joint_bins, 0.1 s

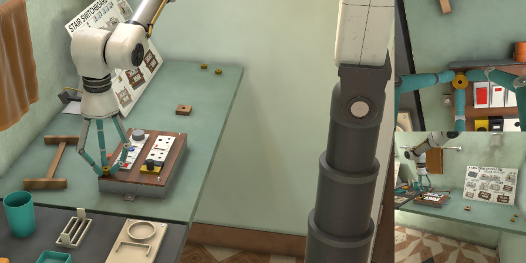R joints 76 17 -109 93 74 -68 -156, 535 17 56, 0 0 -100, -54 -84 0, 17, tips 0 -15 198, 12 8 199, -14 7 198. Torso joints 519. Base. Camera 88 1057 779, 19 -85 -49, -98 -21 -1

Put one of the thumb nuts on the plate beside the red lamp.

126 128 130 128 127 126 149 3 128 128 128 128 128 128 128 128 128 128 128 128 128
